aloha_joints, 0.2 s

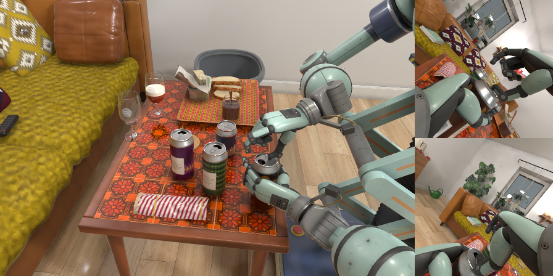R joints 37 23 -77 125 -17 -75 63, 446 61 172, 46 19 -87, 79 36 49, 33, tips 15 15 113, 15 83 115, 6 44 74, -10 40 66. L joints 20 44 -73 103 75 28 49, 425 19 112, 14 -99 -1, -99 -14 -4, 42, tips 15 -24 124, 22 -97 126, 4 -65 125, -12 -78 121. Torso joints 174. Camera 508 632 641, 8 -80 -60, -99 -11 1
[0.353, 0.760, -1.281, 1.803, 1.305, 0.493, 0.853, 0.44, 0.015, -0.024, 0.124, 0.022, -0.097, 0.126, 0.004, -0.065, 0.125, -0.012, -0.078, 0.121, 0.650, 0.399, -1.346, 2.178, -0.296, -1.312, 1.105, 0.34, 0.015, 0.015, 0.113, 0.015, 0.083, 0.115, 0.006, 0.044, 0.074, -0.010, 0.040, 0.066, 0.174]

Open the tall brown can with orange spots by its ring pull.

[0.350, 0.756, -1.281, 1.801, 1.304, 0.496, 0.847, 0.29, 0.015, -0.032, 0.122, 0.022, -0.092, 0.127, 0.004, -0.064, 0.124, -0.012, -0.078, 0.121, 0.645, 0.404, -1.347, 2.185, -0.306, -1.313, 1.106, 0.35, 0.015, 0.014, 0.114, 0.015, 0.083, 0.115, 0.006, 0.044, 0.074, -0.010, 0.039, 0.066, 0.174]
